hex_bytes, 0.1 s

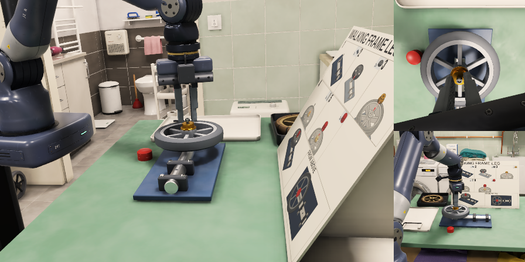R -36 216 790, -2 100 1, 99 2 13, 17. Base. Camera 1170, -2 30 95, 100 7 0

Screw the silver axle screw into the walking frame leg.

8047F68008017FF561D88800800800
